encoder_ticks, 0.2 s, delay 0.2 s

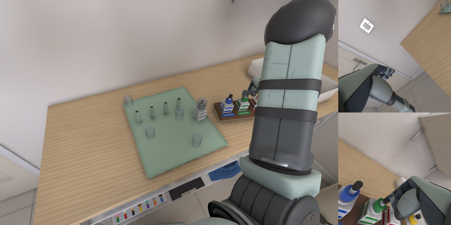R joints 143 26 -67 111 -40 26 -6, 372 -627 136, 28 -16 -95, 66 -68 31, 0, tips 18 37 68, 14 40 105, 5 37 63, -9 34 56. L joints 158 -8 -42 124 -39 -5 -15, 457 325 204, 0 0 -100, -100 0 0, 81, tips 13 10 103, 18 -89 104, 3 -89 105, -11 -90 102. Torso joints 667. Base. Head -33 48. Camera 119 -44 598, 56 -36 -75, -54 -84 0
3675,2346,1283,3312,1596,2346,1977,0,18,37,68,14,40,105,5,37,63,-9,34,56,3843,1958,1572,3456,1605,1988,1881,81,13,10,103,18,-89,104,3,-89,105,-11,-90,102,667,0,0,2048,1674,2599

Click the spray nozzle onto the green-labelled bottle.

3675,2348,1281,3311,1594,2345,1976,0,18,37,68,14,40,104,5,37,63,-9,34,56,3844,1957,1572,3457,1605,1988,1881,81,13,10,103,18,-89,104,3,-89,105,-11,-90,102,667,0,0,2048,1674,2599
